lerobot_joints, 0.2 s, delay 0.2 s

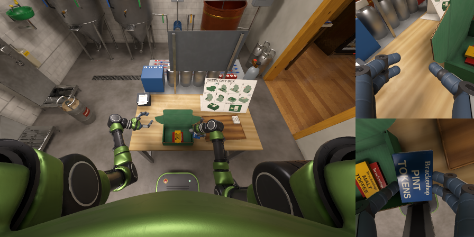R joints -1 -10 108 39 -82 100, 442 -146 115, 14 0 -99, -20 -98 -3, 50, tips 0 -32 145, 12 34 147, -12 34 147. L joints 25 5 84 55 -110 -14, 548 213 173, 65 -64 -41, -76 -55 -34, 46, tips 0 32 146, 12 -31 147, -12 -31 146. Torso joints 758. Base. Camera 99 0 947, 50 0 -87, -1 -100 0
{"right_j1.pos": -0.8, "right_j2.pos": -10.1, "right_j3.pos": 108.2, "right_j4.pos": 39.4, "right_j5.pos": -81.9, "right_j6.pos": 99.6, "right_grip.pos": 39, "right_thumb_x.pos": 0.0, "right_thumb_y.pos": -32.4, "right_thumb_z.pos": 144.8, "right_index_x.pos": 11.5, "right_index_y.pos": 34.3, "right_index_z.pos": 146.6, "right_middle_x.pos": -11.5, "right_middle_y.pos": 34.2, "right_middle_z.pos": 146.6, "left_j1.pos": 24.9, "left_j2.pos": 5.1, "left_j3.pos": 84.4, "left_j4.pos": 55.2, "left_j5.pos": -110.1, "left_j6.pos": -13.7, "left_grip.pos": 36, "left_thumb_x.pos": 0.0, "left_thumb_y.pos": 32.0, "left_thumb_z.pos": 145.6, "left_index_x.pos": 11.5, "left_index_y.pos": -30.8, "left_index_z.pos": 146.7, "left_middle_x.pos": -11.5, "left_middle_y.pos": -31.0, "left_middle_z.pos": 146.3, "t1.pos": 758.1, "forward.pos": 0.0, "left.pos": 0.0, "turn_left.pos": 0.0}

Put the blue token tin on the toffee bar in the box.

{"right_j1.pos": -18.3, "right_j2.pos": -0.8, "right_j3.pos": 97.0, "right_j4.pos": 37.6, "right_j5.pos": -81.9, "right_j6.pos": 106.9, "right_grip.pos": 28, "right_thumb_x.pos": 0.0, "right_thumb_y.pos": -17.3, "right_thumb_z.pos": 141.1, "right_index_x.pos": 11.5, "right_index_y.pos": 20.6, "right_index_z.pos": 144.3, "right_middle_x.pos": -11.5, "right_middle_y.pos": 21.0, "right_middle_z.pos": 144.3, "left_j1.pos": 24.9, "left_j2.pos": 5.2, "left_j3.pos": 84.3, "left_j4.pos": 55.2, "left_j5.pos": -110.1, "left_j6.pos": -13.7, "left_grip.pos": 36, "left_thumb_x.pos": 0.0, "left_thumb_y.pos": 31.8, "left_thumb_z.pos": 145.6, "left_index_x.pos": 11.5, "left_index_y.pos": -31.1, "left_index_z.pos": 146.1, "left_middle_x.pos": -11.5, "left_middle_y.pos": -31.6, "left_middle_z.pos": 146.4, "t1.pos": 758.1, "forward.pos": 0.1, "left.pos": 0.0, "turn_left.pos": 0.0}
